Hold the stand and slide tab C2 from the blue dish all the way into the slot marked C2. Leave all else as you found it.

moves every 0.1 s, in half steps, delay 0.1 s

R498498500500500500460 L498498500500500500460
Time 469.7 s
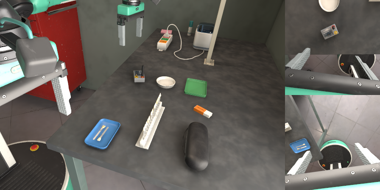C536 R458554300499600501452500412110e384513247 L488566435500600500452500412110e441526514

R500504510502504500460 L504498490498504500460
R503514526506512502460 L515498475496512498460
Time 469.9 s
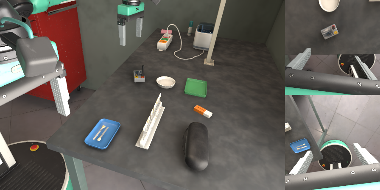C536 R458555301499600501451501413082e384513247 L488566435500600500451500413084e442526513

R507524542512520506460 L529498461496522496460
R512530556516526505469 L538500449494528496474
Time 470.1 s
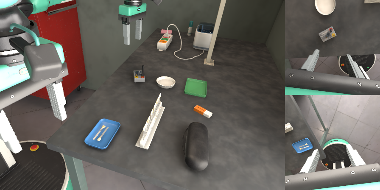C536 R459556304498600504447502415057e385514248 L490566432500600499447499415055e443525512

R512536564518530505500 L542502444492532496500
R510536562520532507500 L538504447492532496500
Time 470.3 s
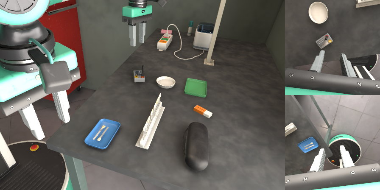C536 R461561313496599512435507424038e390519250 L497566425501600495435497424040e449520507

R510534558520532507500 L534504447490532496500e533472463
R510534554518532505500 L534504449490534496500
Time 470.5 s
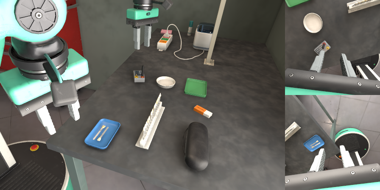C536 R463565319495598520426510433038e392522252 L501567419501600492426495433040e452517503

R508534550518530505500 L532506453490532494500
R508534548520530505500 L528510455490532494500
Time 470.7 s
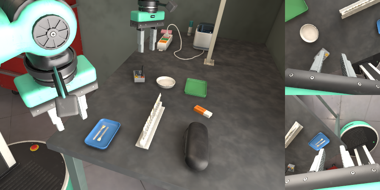C536 R464569325495596527419512443038e394526253 L505568414501599488418494443040e455515499

R508534544520530505500 L526510457492532496500
R505534540518530507500e506534504 L525512459492532496500
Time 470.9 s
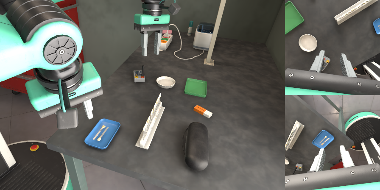C536 R465573330497594535412514454038e394530253 L508570409501599485411493454040e458514496

R505534536518532507500e502528500 L521514461492532494500
R505534536520532505500e500534500 L519514463490532494500
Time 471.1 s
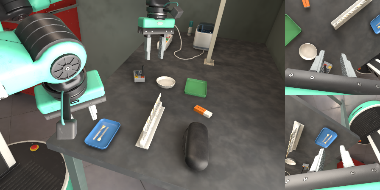C536 R466577334498591542407514466038e394533253 L511571405500598482406494466040e461514493

R505534532520532505500 L517516465490532496500
R505530526518530505500 L515518467492532496500
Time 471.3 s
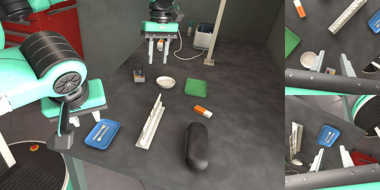C536 R467581338502588548403514479038e394537253 L513573401499598478403494478040e463514490

R501534522518530507500 L511522472492532496500
R501534520520532507500 L509520472492532496500e517502475
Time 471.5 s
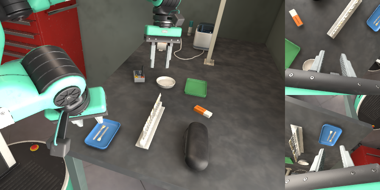C536 R468585341505584554401512491038e393541252 L515576398497597475401494491040e465515488

R503532518520532505500 L507522476490532494500
R500532514518530505500 L503524478490532494500
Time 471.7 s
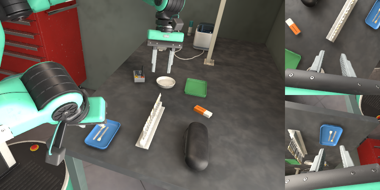C536 R468589343510580559401509504038e391546251 L516579395495596472400496503040e466516486

R498532510518530505500 L501528480492532496500
R500532506518532505500 L499528482492532496500
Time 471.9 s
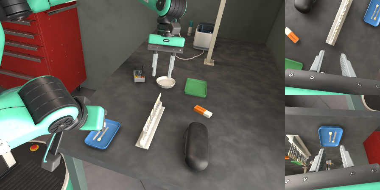C536 R468592344515576563402506517038e389550250 L516582393492595470401497516040e467518484

R498526504516526505500 L498524486492528496500
R496518502512518504500 L496518490494520498500
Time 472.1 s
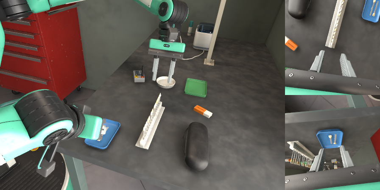C536 R469596345520573566404502527038e386553249 L516585391490594468404499527040e468520484

R498510500508512502500 L496510494498512498500
R498504500
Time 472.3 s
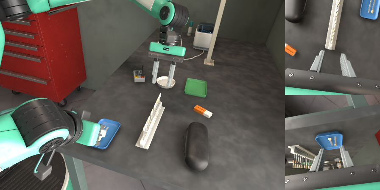C536 R469597345523571567405500532038e385555248 L516587390489594468405500532040e469521483

hold
hold
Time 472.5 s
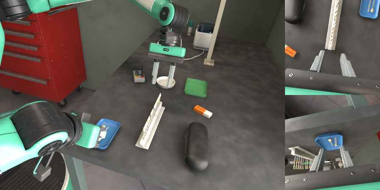C536 R469597345523571567405500532038e385555248 L516587390489594468405500532040e469521483

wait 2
R496496498 L496496498
L496494498
R496496500
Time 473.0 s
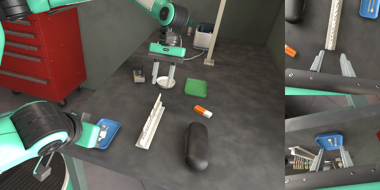C536 R468597345523571567405500532038e385555248 L516587390489594468405500532040e469520483

hold
hold
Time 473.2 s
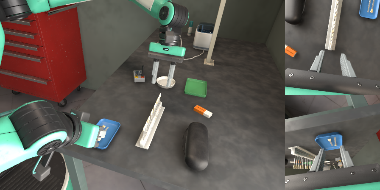C536 R468597345523571567405500532038e385555248 L516586390489594468405500532040e469520483

R498500500500500500477 L498502498
R502508502 L498524494e508502488
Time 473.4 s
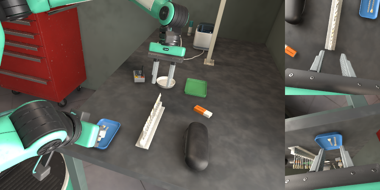C536 R468597345523571567405500532036e385555248 L516586390489594468405500532040e469520483

R504516506 L500546488500498500500e513510480
R506520508500498500500 L499556484e513516480
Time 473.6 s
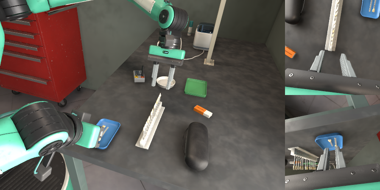C536 R469599345523571567405500532015e386556249 L516592389489594468405500532040e470521481

R504520506 L499554484e513518480
R502516504 L496544486e513518480
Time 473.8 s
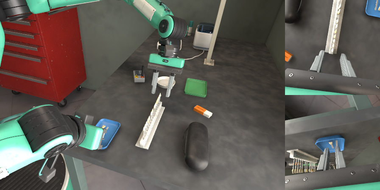C536 R470601346522571567405500531015e386557249 L516597387489594468405500531040e470522480

R500510502 L496534488500498500500e509512484
R498506500 L496526490e509510484
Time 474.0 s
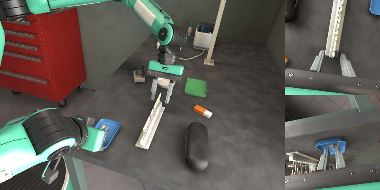C536 R470603347522571567405500531015e387558250 L516602386489594468405500531040e472525478

R498504500 L496518492e506508490
R498502500 Le506504490
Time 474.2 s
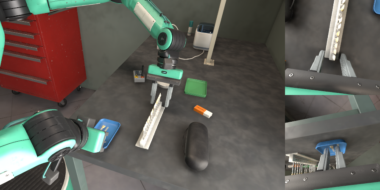C536 R470603347522571567405500531015e387558250 L516605385489594468405500531040e473525477

L498500498
hold
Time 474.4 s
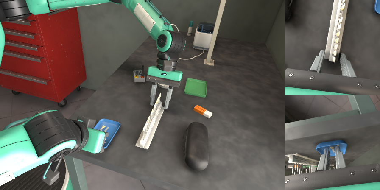C536 R470604347522571567405500531015e387559250 L516605385489594468405500531040e473525477

hold
R496498500500500500497
hold
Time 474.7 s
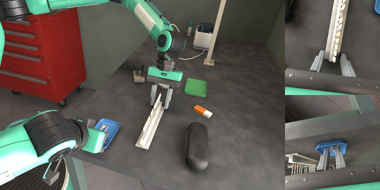C536 R470604347522571567405500531015e387559250 L516605385489594468405500531040e473525476

R498498498500500500497
hold
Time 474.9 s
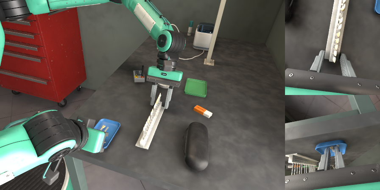C536 R470604347522571567405500531008e387559250 L516605385489594468405500531040e473525477

hold
hold
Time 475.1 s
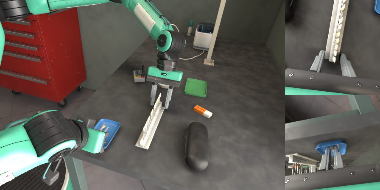C536 R470604346522571567405500531008e387559250 L516605385489594468405500531040e473525477

R498486500498498498500 L498498500500500500460
R498474502496496498500
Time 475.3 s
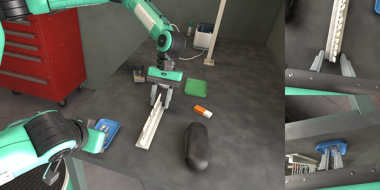C536 R470603346522571567405500531008e387558250 L516605385489594468405500531030e473525477

R500468504488490494500
R502468506480482489500
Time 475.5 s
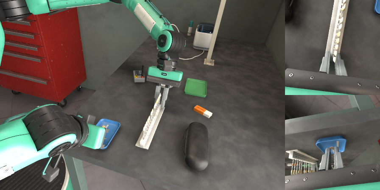C536 R471600347521573565404503528008e388555251 L516605385489594468405500531012e473525477

R504470508474478487500
R506472508474478487500
